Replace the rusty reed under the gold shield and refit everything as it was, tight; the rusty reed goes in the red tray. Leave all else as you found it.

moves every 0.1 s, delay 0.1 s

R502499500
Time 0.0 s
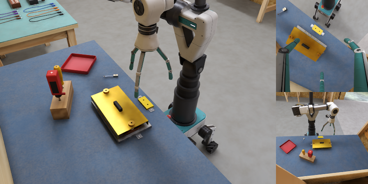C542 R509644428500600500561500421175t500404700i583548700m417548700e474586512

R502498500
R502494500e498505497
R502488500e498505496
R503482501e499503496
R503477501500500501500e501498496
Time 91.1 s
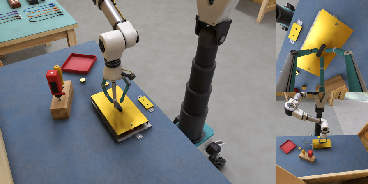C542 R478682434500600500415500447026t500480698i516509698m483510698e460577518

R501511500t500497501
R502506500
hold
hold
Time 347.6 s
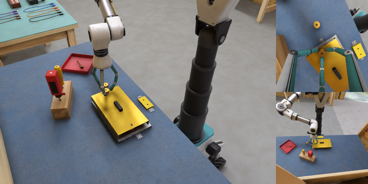C542 R464685460501600500590500456034t500477699i521511699m480512699e460586547

R502499500500421500500
R502499500500421500500e496485496
R502499500500421500500
R501498500500421500500
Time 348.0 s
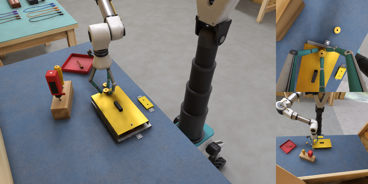C542 R464685460501600501586499551034t500477699i521511699m480512699e458580545

R501498500500420500500
R502499500500420500500e497485497
R502499499499434500500
R502499500499457500500
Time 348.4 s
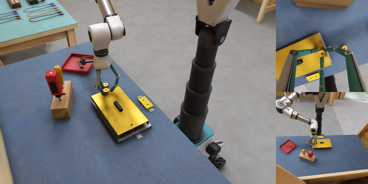C542 R463685460500600501526499596034t500477699i521511699m480512699e458577544

hold
hold
hold
hold
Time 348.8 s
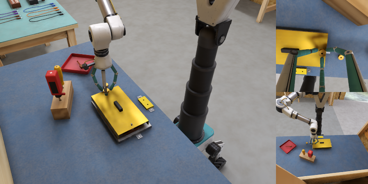C542 R464685460500600500489500599034t500477699i521511699m480512699e457575543

R501499499500503500500t500502500i498499500m502498500
R501499500500506500500t500504500i496498500m504497500
R501499500500508500500t500504500
R502499500501509501500t500504500i496498500m504498500
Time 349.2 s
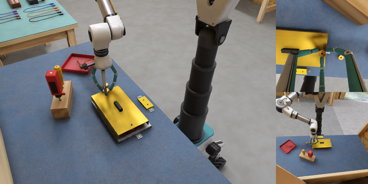C542 R463685460500600500492500600027t500480699i518510699m483510699e457575543

R502498500501510501500t500499500i496498500m504498500
R502499500500513500500t500499500i496498500m501500500
R501499500500531500500t500504499i496498499m504497499
R501499500500551500500t500509497i490495496m510494496
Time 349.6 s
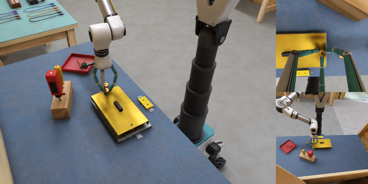C542 R463685460500600500502500600025t500480699i516508700m485509700e457576543

R502499500500567500500t500507498i492497497m508495497
R502499500500575500500t500507498i491498497m509494496e503512506
R502499500500577500500i489498497m509493497
R502499500500578500500m508493497
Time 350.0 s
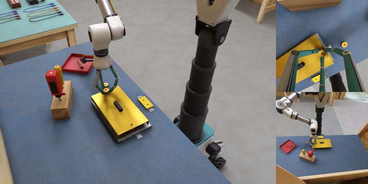C542 R463685460500600500560500580022t500482699i516507699m486510699e458579545

R502499500500579500500e503511505
R502499500500579500500t500507498m509492496
R502498500500579500500m509493497
R502499500500578500500i489499497
